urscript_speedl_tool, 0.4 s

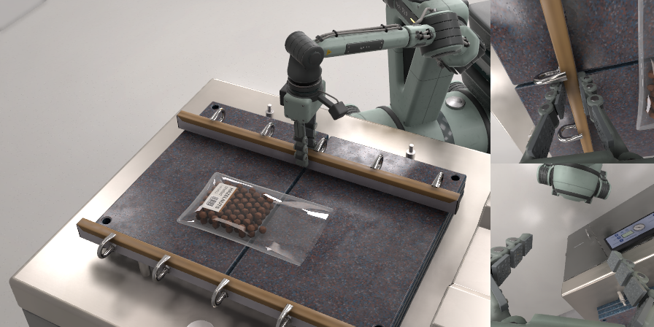R 175 875 1683, 0 100 0, 27 0 -96, 116. L 66 955 1137, 1 100 1, -49 1 -87, 20. Camera 1049, -4 65 76, 100 6 0

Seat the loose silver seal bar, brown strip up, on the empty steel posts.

speedl(in_tool([0.000, 0.000, 0.000, 0.00, 0.00, 0.00]), a=5) # right
rq_move(0) # right
speedl(in_tool([-0.004, -0.182, -0.038, 0.18, 0.00, 0.01]), a=5) # left
rq_move(255) # left
